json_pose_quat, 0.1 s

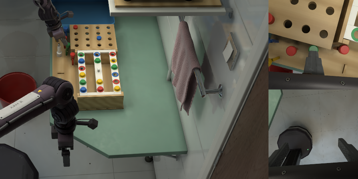R 419 -309 1063, 0 0 -100, 0 -100 0, 110. L 407 434 838, 34 7 -94, 21 -98 0, 0. Base. Camera 445 -1114 2317, 14 64 -76, 99 -10 9
{"right": {"position": [0.419, -0.309, 1.063], "rotation": [0.001, 1.000, 0.000, 0.002], "gripper": 0.110}, "left": {"position": [0.407, 0.434, 0.838], "rotation": [0.018, -0.979, -0.102, -0.176], "gripper": 0.000}, "base": [0.000, 0.000, 0.000]}

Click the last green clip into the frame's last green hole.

{"left": {"position": [0.408, 0.435, 0.836], "rotation": [0.017, -0.979, -0.102, -0.173]}}
